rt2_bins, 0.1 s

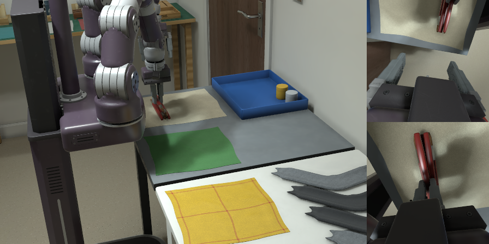R 238 160 43, 0 5 -100, 100 0 0, 12. L 282 337 144, 0 -26 -97, -100 0 0, 94. Base. Camera -84 -1514 766, 22 87 -43, 96 -26 -5

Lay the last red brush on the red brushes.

0 128 128 126 128 128 128 231 128 128 128 128 128 128 0 128 128 128
